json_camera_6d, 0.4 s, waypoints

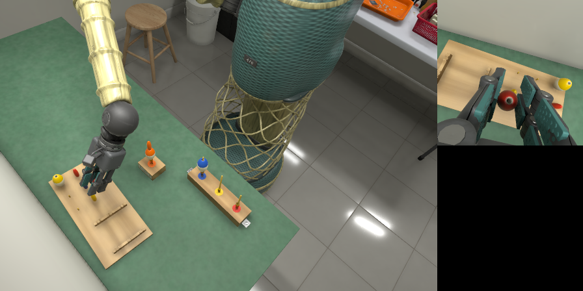R -353 108 842, -48 76 45, -70 -63 32, 26. Base. Camera 1735, 13 -55 -82
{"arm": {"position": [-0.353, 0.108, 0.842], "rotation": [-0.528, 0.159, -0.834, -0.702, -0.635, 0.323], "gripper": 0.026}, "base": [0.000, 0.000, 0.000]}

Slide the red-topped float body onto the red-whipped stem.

{"arm": {"position": [-0.210, 0.103, 0.821], "rotation": [-0.410, 0.264, -0.873, -0.828, -0.509, 0.235], "gripper": 0.022}, "base": [0.000, 0.000, 0.000]}
